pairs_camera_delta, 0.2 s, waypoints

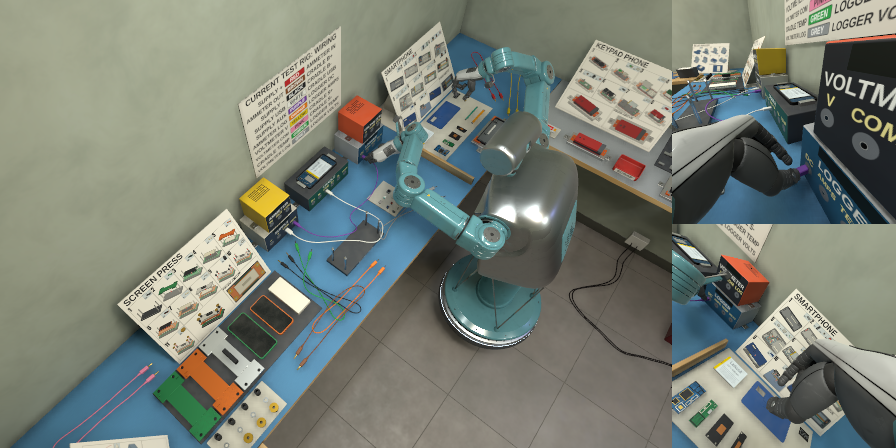R 486 -503 1791, -1 56 83, -83 -47 31, 11, tips 15 28 124, 15 65 125, 6 44 75. L 132 -270 1844, -48 6 88, 66 -64 40, 3, tips 17 -34 123, 16 -59 126, 7 -45 62. Base. Camera 1474, -1 -53 -85

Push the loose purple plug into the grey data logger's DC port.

R: position x=+0 y=+0 z=+0 grip=+1 thumb thumb_x=+0 thumb_y=-1 thumb_z=+0 index index_x=-1 index_y=+0 index_z=+0 middle middle_x=+0 middle_y=+0 middle_z=+0 | L: position x=+8 y=+18 z=-27 rotation rx=-3.0 ry=+4.5 rz=+6.4 grip=+9 thumb thumb_x=-1 thumb_y=+5 thumb_z=+0 index index_x=-1 index_y=-7 index_z=+0 middle middle_x=+0 middle_y=+1 middle_z=+5 | base forward=+0 left=+0 turn_left=+0.0
